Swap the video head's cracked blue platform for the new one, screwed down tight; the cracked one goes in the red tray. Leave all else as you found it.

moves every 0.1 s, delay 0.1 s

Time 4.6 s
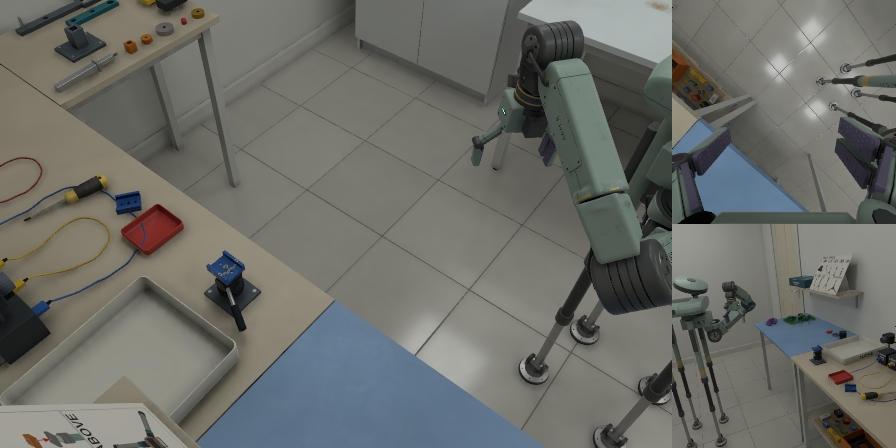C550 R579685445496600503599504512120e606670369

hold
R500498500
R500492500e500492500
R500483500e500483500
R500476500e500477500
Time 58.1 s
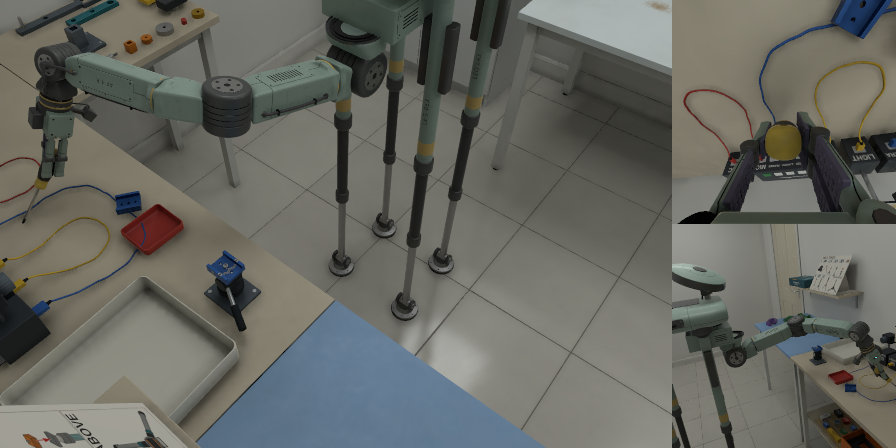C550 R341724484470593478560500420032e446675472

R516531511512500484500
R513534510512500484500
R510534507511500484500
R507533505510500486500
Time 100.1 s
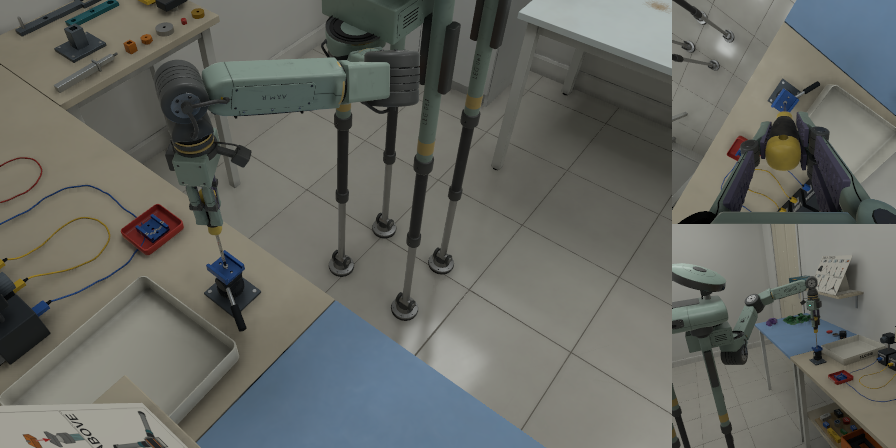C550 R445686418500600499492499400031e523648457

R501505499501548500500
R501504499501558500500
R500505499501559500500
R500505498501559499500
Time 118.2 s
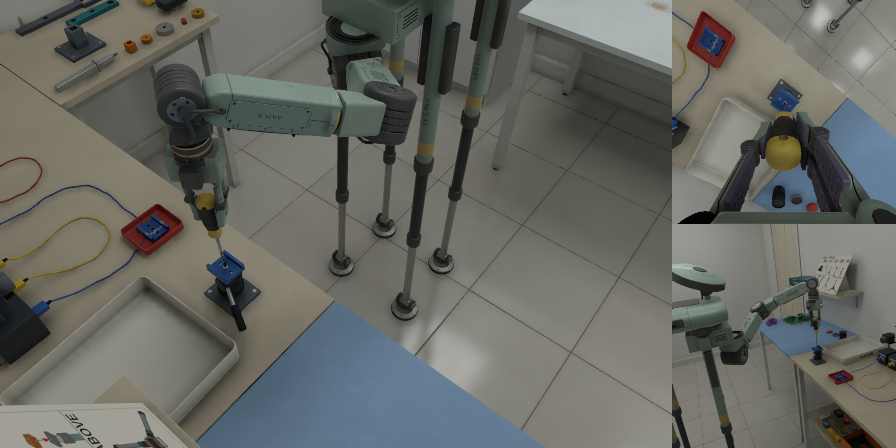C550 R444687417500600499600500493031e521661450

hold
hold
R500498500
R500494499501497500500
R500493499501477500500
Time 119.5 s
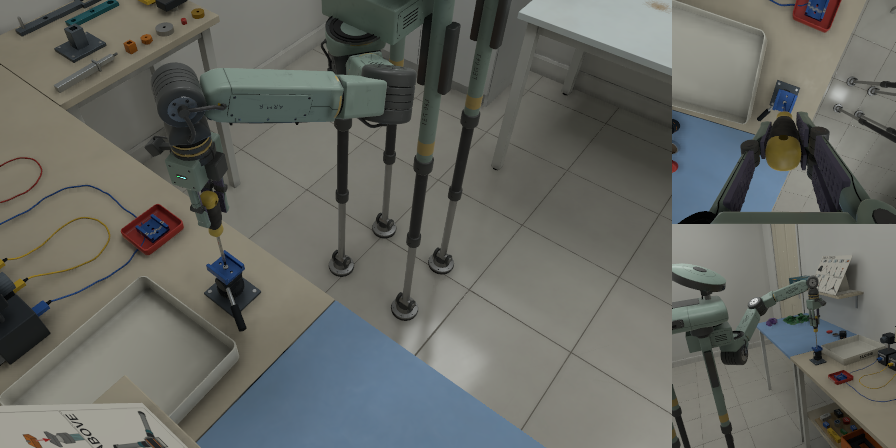C550 R444686416500600500515500599031e522651455

R501500500500441500500e502497502
R501500500500441500500e501502499
R501500501500441500500
R501500501500441500500e501501500
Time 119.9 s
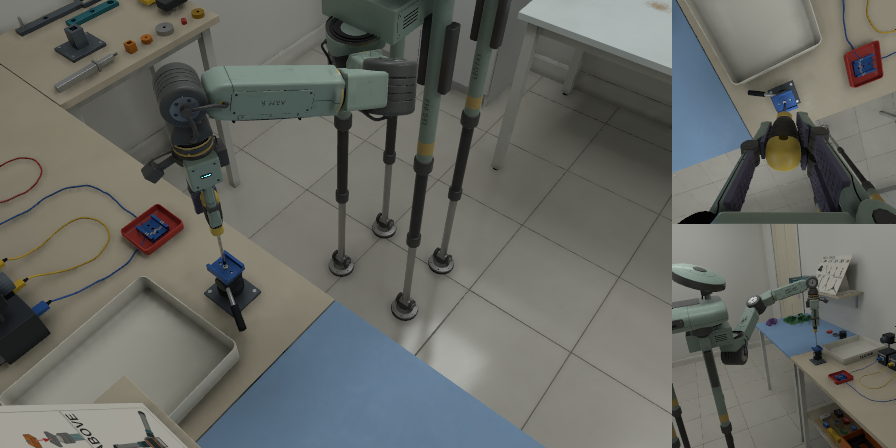C550 R445686416500600500435500576031e522651456

R501499501500440499500e501500500
R500500502500440500500e500503498
R500500502500441500500e501499500
R500501501500440500500e501500501
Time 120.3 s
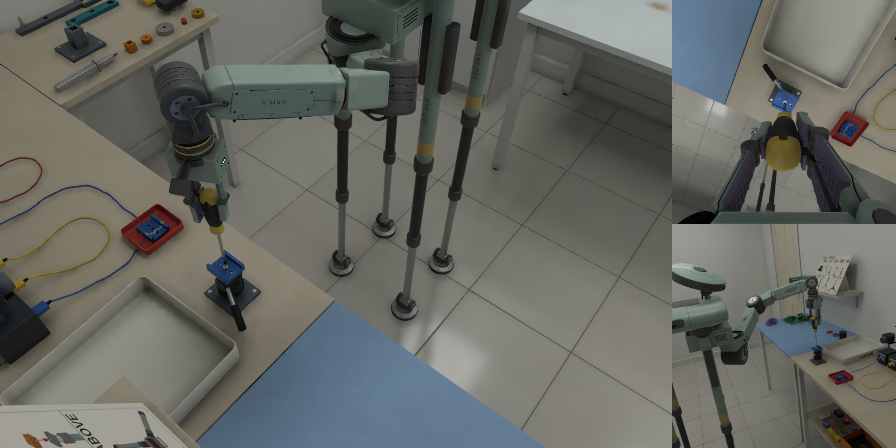C550 R445686417500600500400500500031e523651455

R500500501500441500500e500499500
R499500501500440500500e499501500
R499500501500442500500e499501499
R499500501500441500500
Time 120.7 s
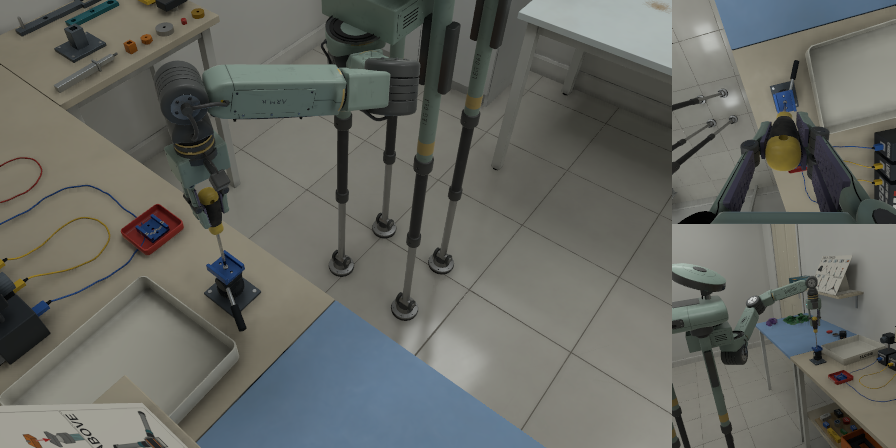C550 R445686417500600500434500425031e523651455

R499500501500445500500
R499504501500466500500
R500507500500491500500
R501506500501521500500
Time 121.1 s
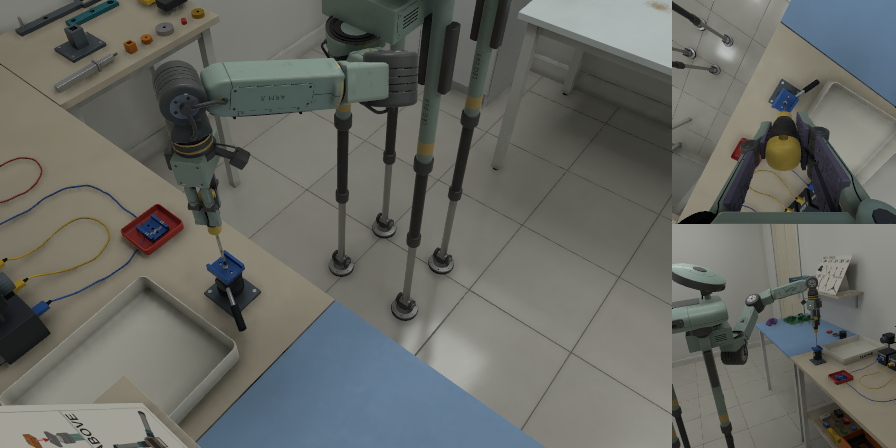C550 R444687418500600499489499401031e523648457

R501503500501545500500
R501503499501556500500
R501503499501559500500
R501503499501560500500
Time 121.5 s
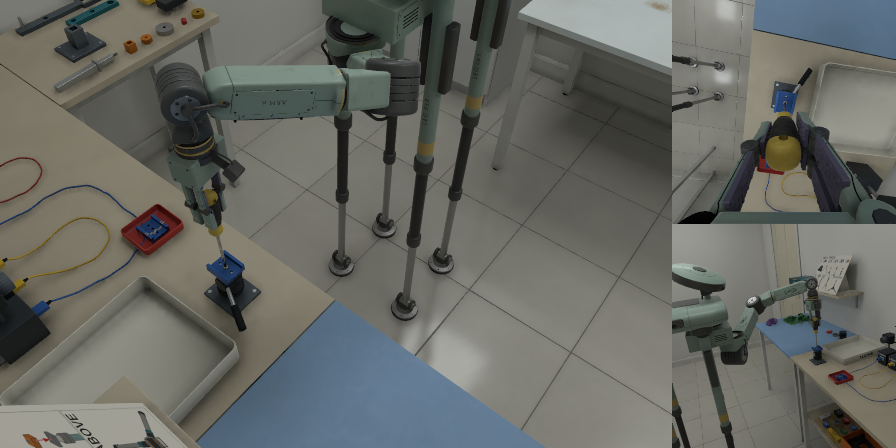C550 R445687418500600499427500432031e523653454

R501503499501561500500
R500503499501561500500
R500503499501560500500
R500503499501559500500
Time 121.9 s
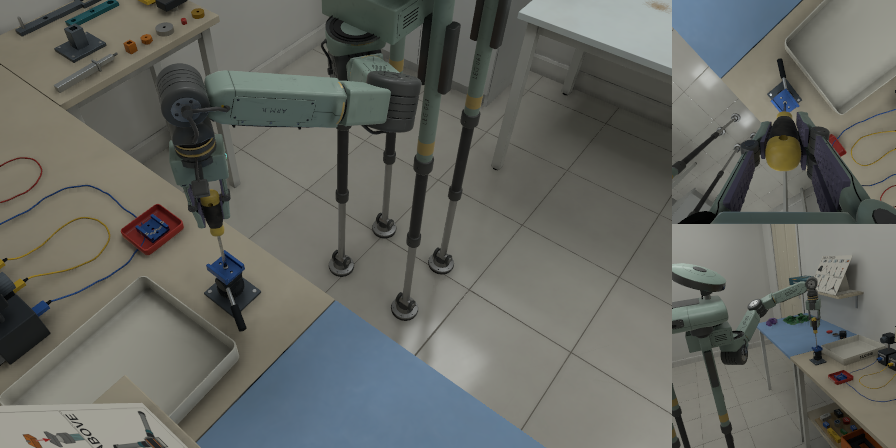C550 R445687417500600499400500501031e522658452

R500503498501560500500
R499503498501560500500e499503499
R499503499501561500500
R499503500501560500500
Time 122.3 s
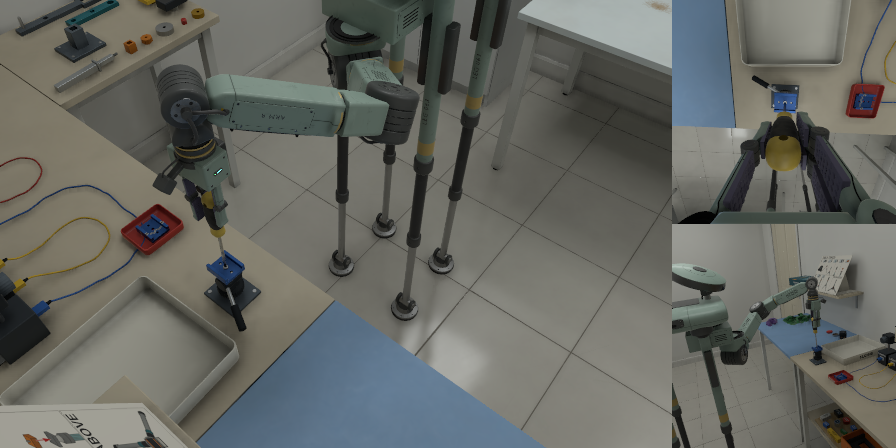C550 R445687417500600499435500576031e522661451

R498503500501561499500e497501499
R498503500501560499500e499497501
R499503500501559500500
R499503500501561500500e500501500
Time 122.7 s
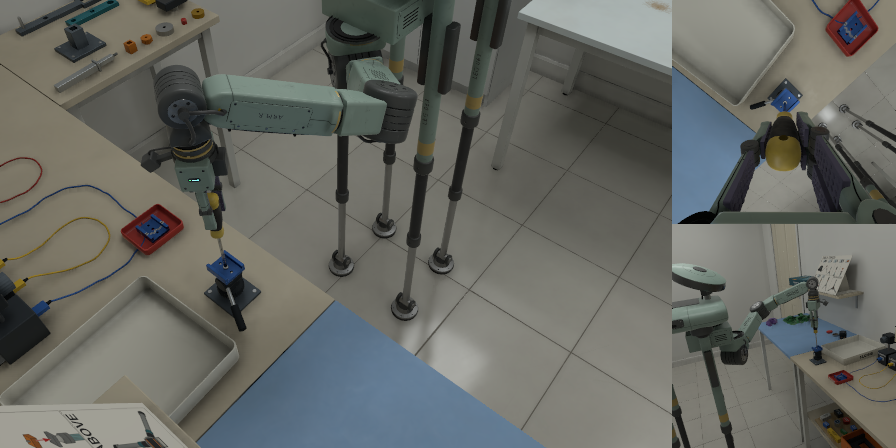C550 R444688417500600499515501599031e521661450

R499503500501561500500e501499501
R499503501501560500500
R499503501501560500500e500502499
R499503501501560499500e500500500
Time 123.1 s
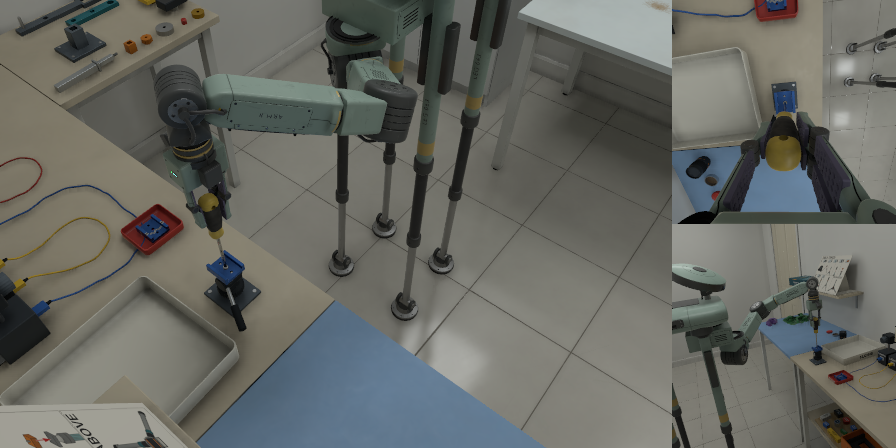C550 R444688417500600499585501553031e521661450

R500503501501556500500
R500503501501537500500
R500503500501514500500
hold
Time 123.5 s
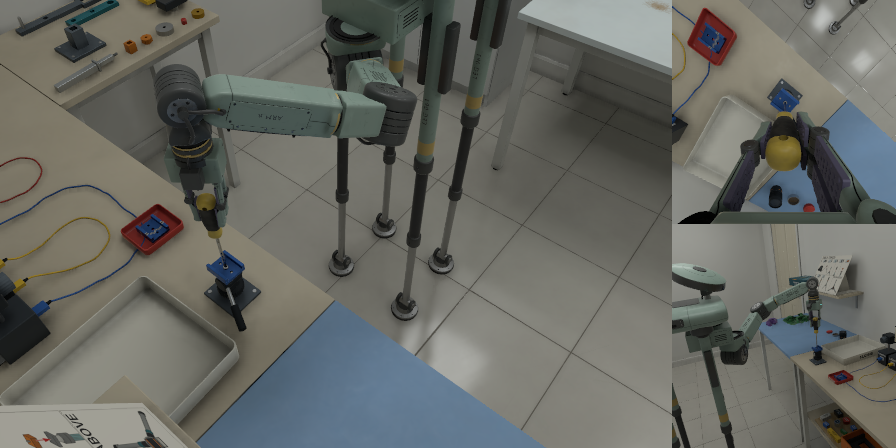C550 R444688417500600499600500493031e521662450

hold
R500498500
R500494500501497500500
R500494499501477500500
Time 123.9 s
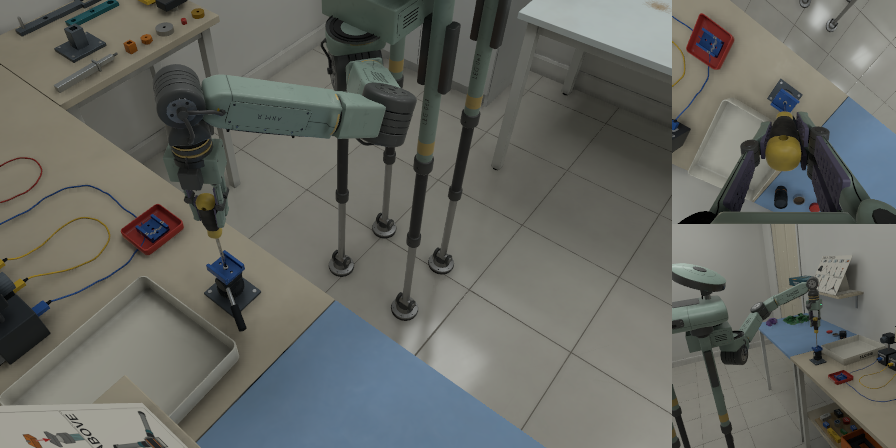C550 R444687417500600500600500494031e520661450

R500497499500455500500
R500499498500443500500
R501499499500442500500
R502500499500441500500
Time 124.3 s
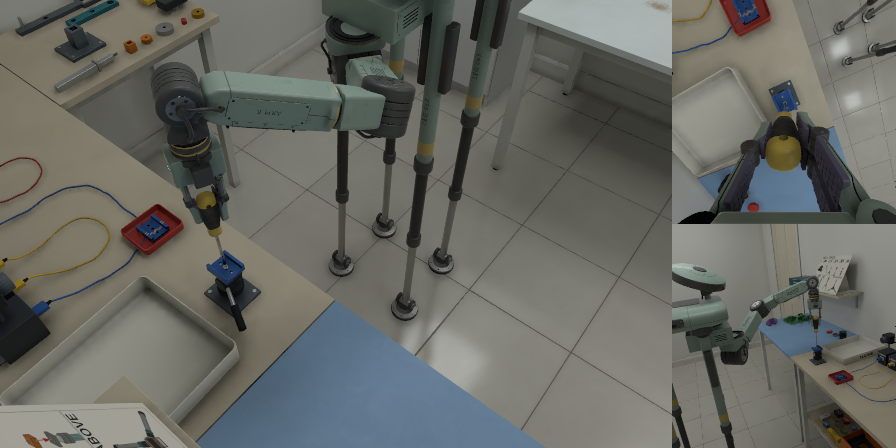C550 R444686417500600500571500570031e521657452

R502500500500442500500
R501500499500441500500
R501500500500442500500e502484509
R501500500500441500500e502491506
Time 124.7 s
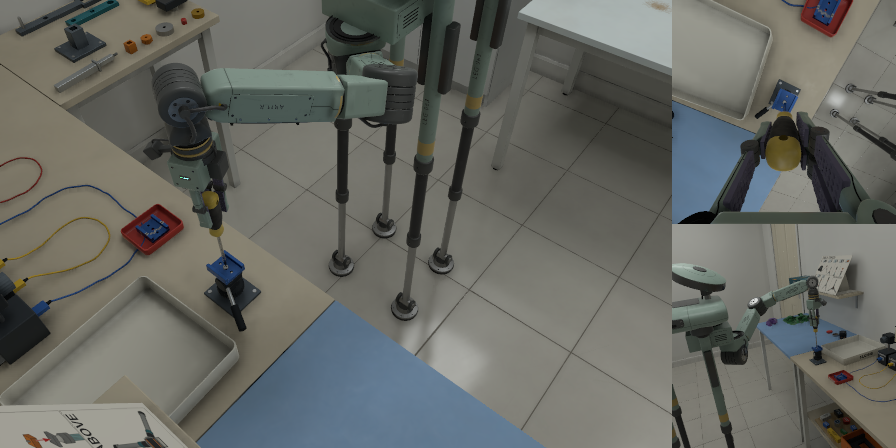C550 R444686416500600500505500600031e522652455

R502499501500440500500e502496503
R502500500500440500500e501502499
R501500501500440500500e501500500
R500500501500440500500e501500500
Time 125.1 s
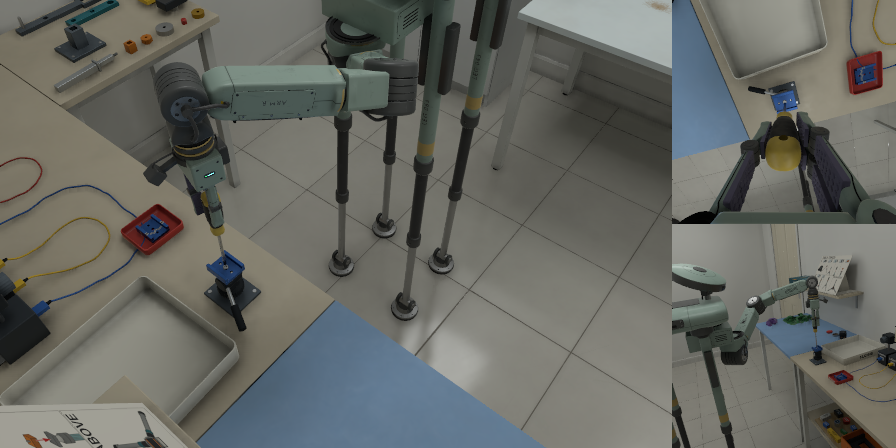C550 R445686417500600500427500569031e523651455

R500500501500441499500e500499500
R501500501500441500500e500501499
R500501502500441500500e501501500
R500500502500440500500e501497502
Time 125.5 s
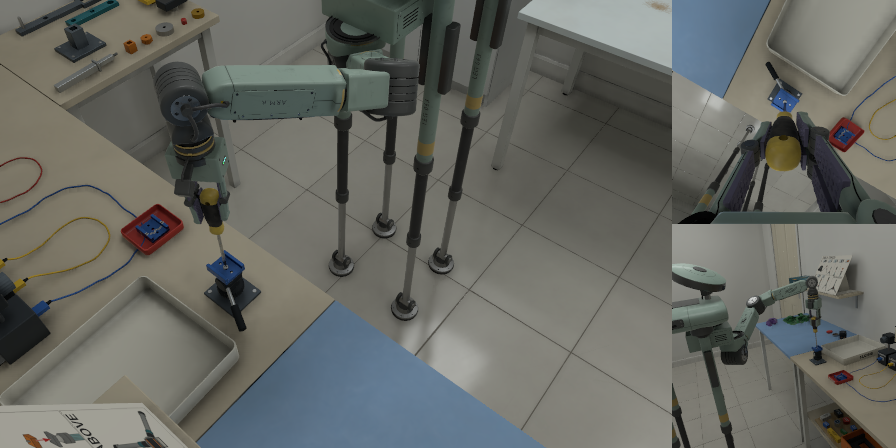C550 R445686417500600500402500478031e523651455

R499499502500441500500e499500499
R499500501500442500500
R499501500500442500500e499502499
R499500500500441500500
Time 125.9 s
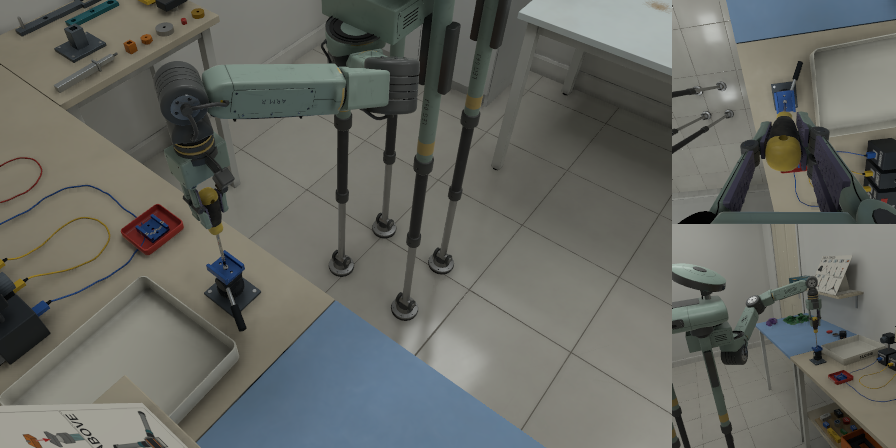C550 R445686418500600500443500418031e523651456

R498500501500445500500
R500503501500465500500
R500506501500487500500
R500506500
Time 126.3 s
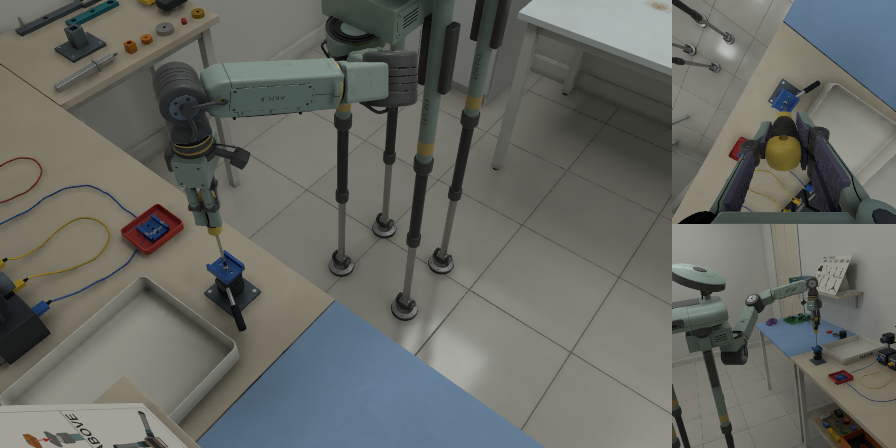C550 R445688418500600499492499400031e523648457

R500503500
hold
hold
R501503500501524500500
R501503500501547500500e501517490
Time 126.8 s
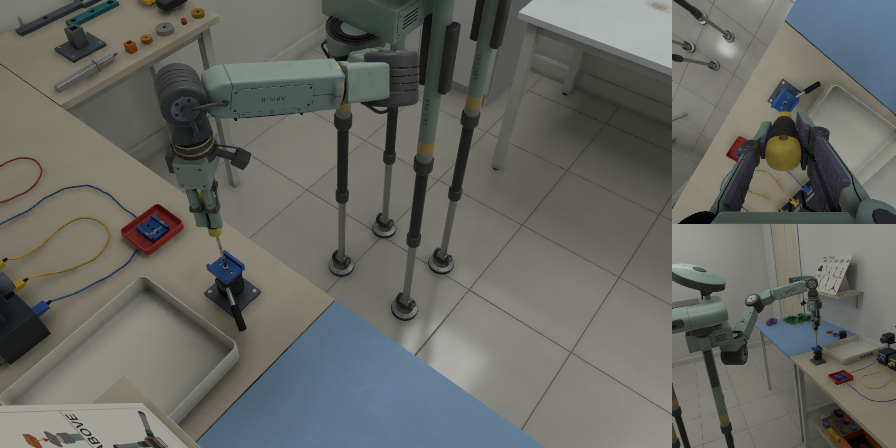C550 R445688418500600499480499402031e523649457

R501503499501557500500
R501503499501560500500
R501503499501559500500
R501503499501560500500
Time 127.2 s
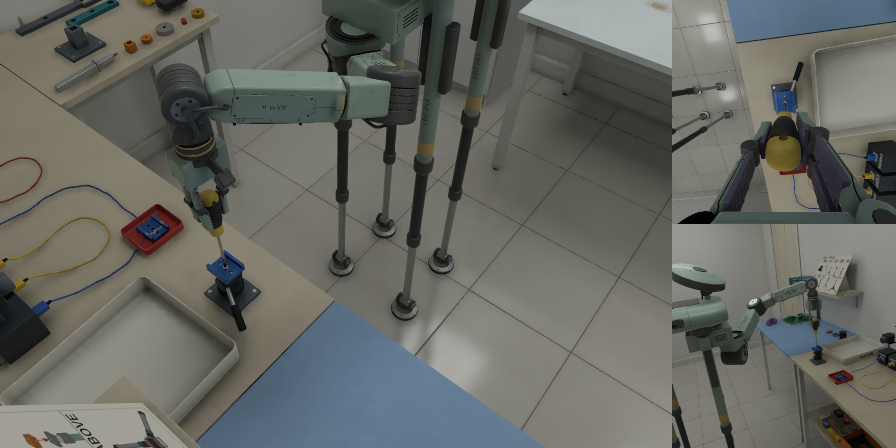C550 R445688418500600499414500448031e523655453

R500503499501559500500
R500503499501559500500
R500503498501559500500
R500503498501560500500e499506497
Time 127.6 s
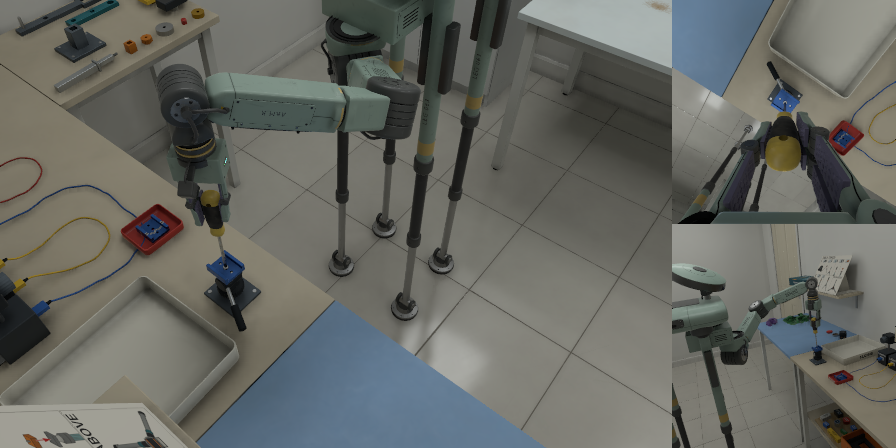C550 R445688417500600499408500539031e522660451

R499503499501559500500
R499503499501557500500
R499503499501545500500e498503499
R499503499501535500500e501494503
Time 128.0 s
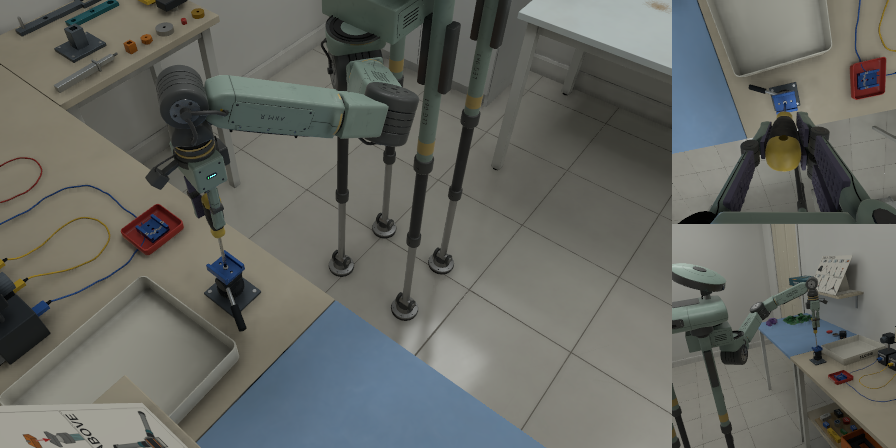C550 R445688416500600499451501587031e521662450

R500503500501528500500
R499503500501527500500
R499503500501527500500
R499503500501527500500
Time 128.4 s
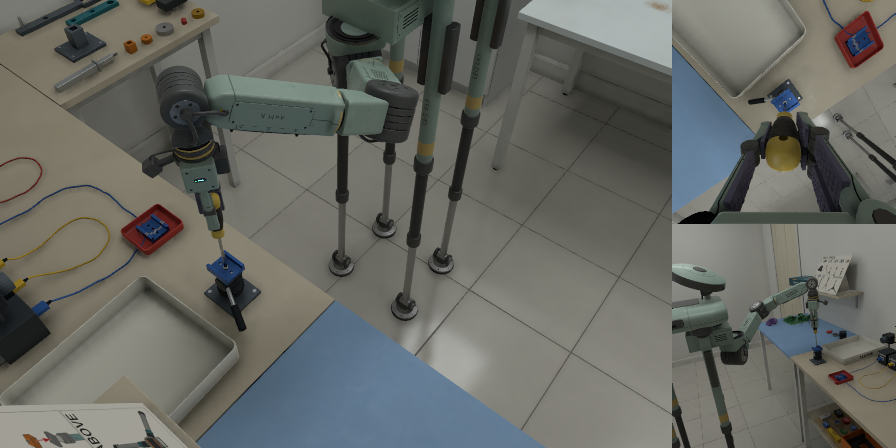C550 R445688416500600499487501599031e521661450

R499503500501527500500
R499503500501526500500
R499503500501521500500e500501500
R500503501501515500500
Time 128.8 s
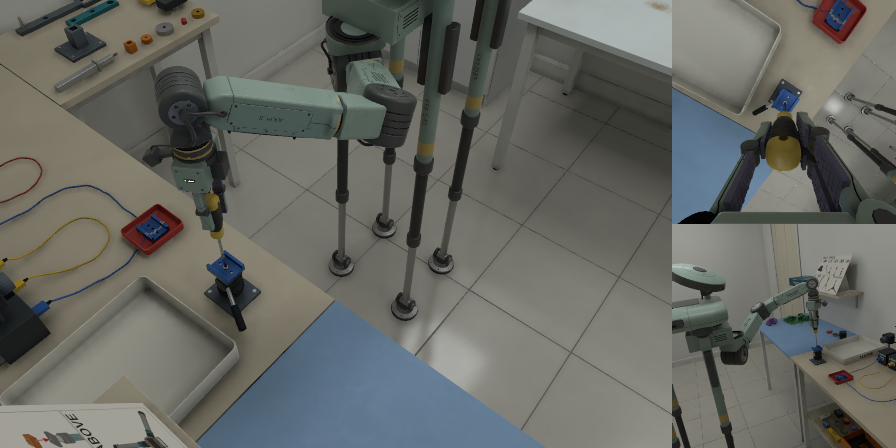C550 R444688416500600500518500598031e521662450

R500503501501512500500e502495502
R500503500501512500500
R500503500501511500500
R500503500501512499500
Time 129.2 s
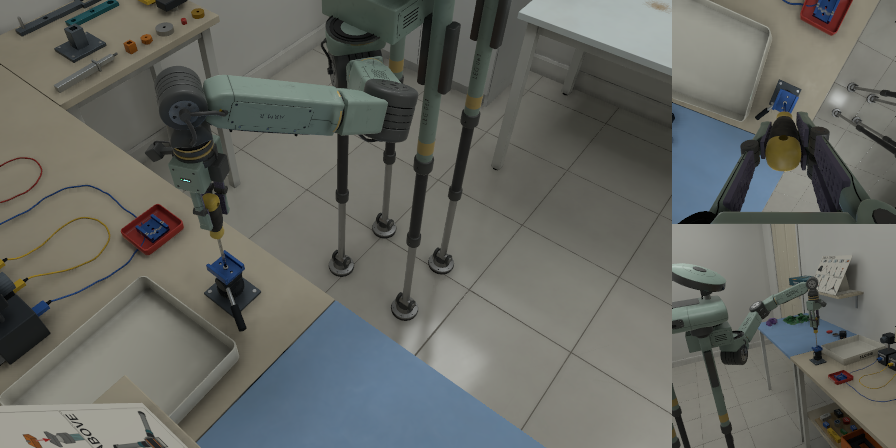C550 R444688416500600500532500595031e521660451

R499503500500512499500
R500503500500512500500
R500503500501511500500
R500503500501512500500
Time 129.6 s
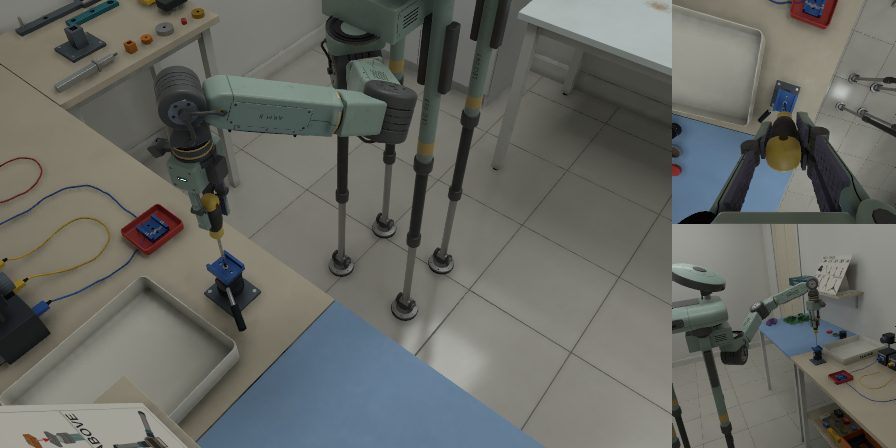C550 R444688416500600500541500591031e521661450

R499503500500512499500
R500503500500512500500
R500503500500512500500
R500503500500512500500
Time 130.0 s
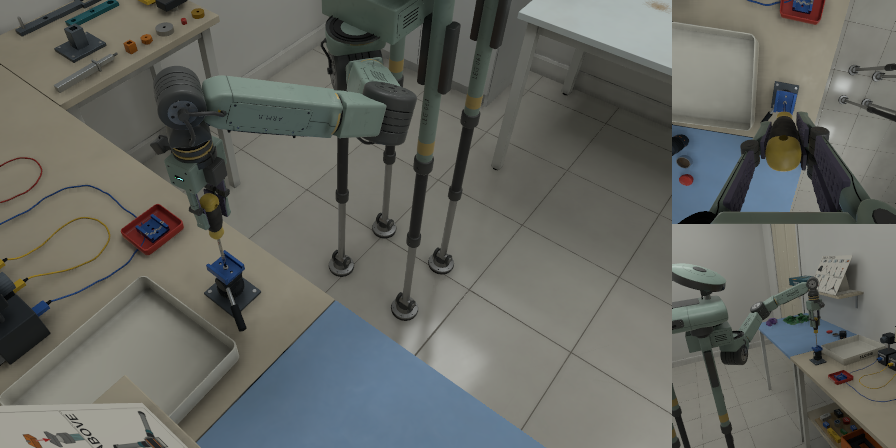C550 R444688417500600500552500586031e521662450

R499503500500512500500
R500503500500513500500
R500500500500500500500
hold
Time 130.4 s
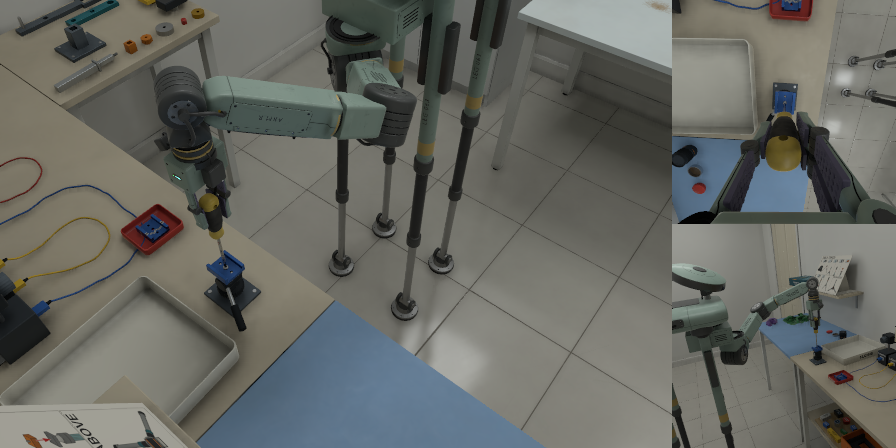C550 R444688417500600500558500582031e521662450

hold
hold
hold
R497486501500501500500
R492475504499503501500
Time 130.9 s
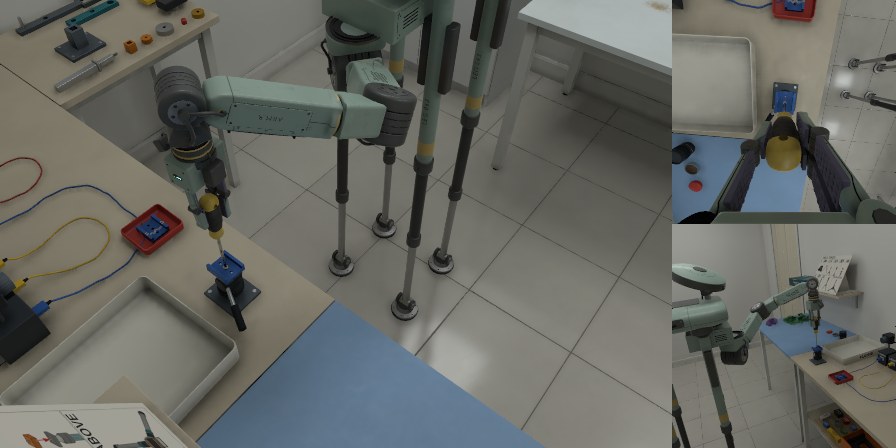C550 R444687417500600500557500583031e520661450

R476479514497512502500
R460491523495520503500
R452499528494524504500
R450500530493525505500
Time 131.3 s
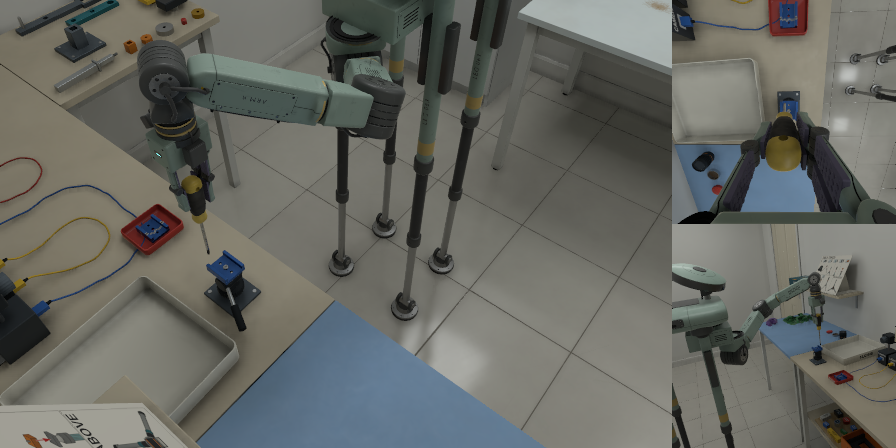C550 R432680423496600495572506570031e511658451

R451500530493525505500
R452501528494525504500
R451505529494525504500
R451510529493524503500
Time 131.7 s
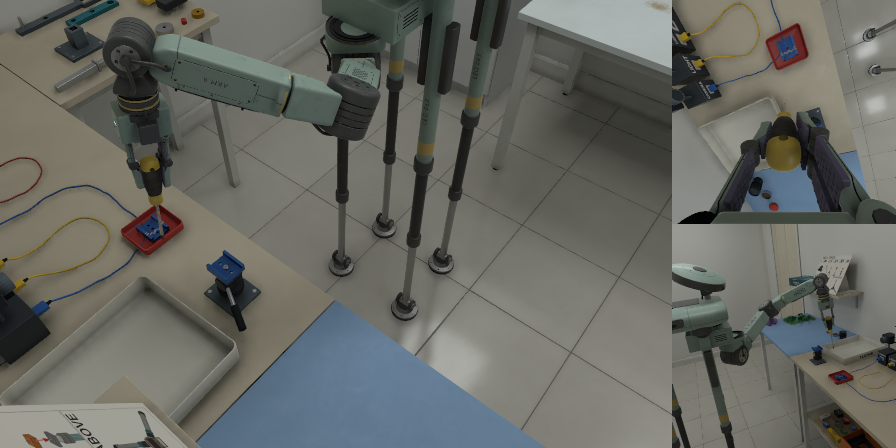C550 R409681437486598488593517534031e499659451

R452514528492523502500
R453516527491523502500
R454518527490522502500
R455520526490522502500
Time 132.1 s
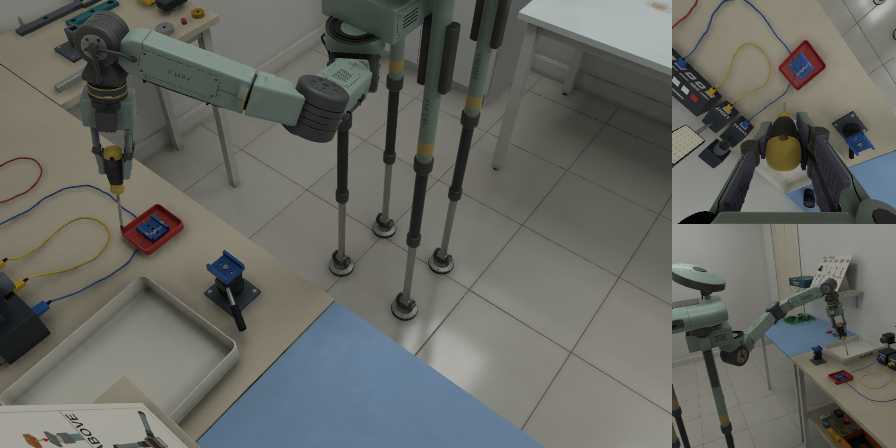C550 R389688448479596481598521499031e486661453

R455520527490522501500
R454520527491522501500
R454520527491522501500
R454521526490522502508
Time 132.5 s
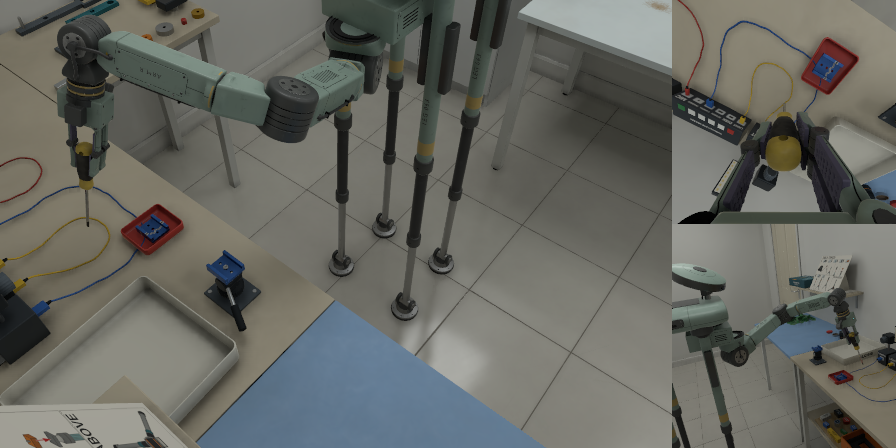C550 R372695458473593477593520469031e472664457

R456520525489521501500
R456520526489521500500
R454521527488521500500
R455521526488520500500
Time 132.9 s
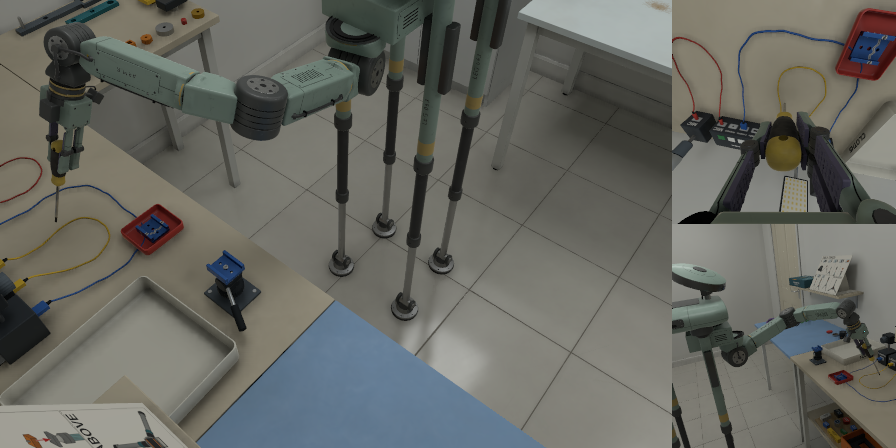C550 R351705471464589472576511436031e458667464

R458521524488519500500
R463522521489516500500e473514519
R477522513493510500500
R493521505499504499500
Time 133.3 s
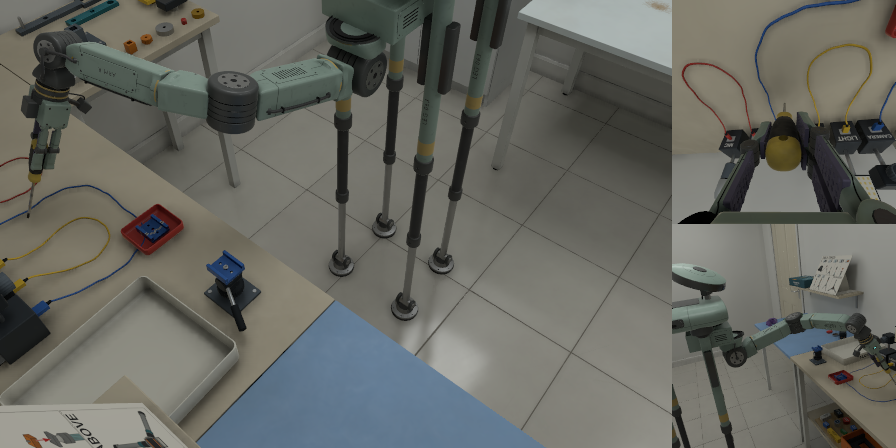C550 R336714480458585468560500420031e447672472

R509522505505501494500
R518523511509499488500
R520526514512499484500
R519529513512500483500
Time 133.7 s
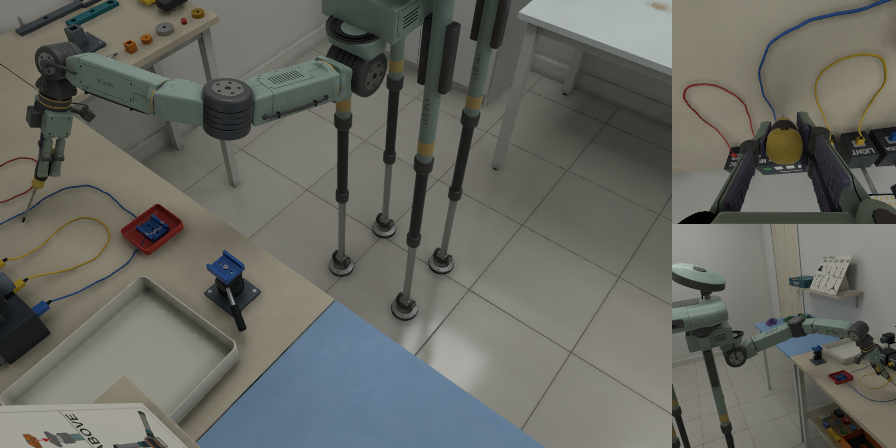C550 R340723483468592476560500420032e445677472

R516531510512500484500
R513533510512500484500
R509533508511500485500
R507533505509500487500
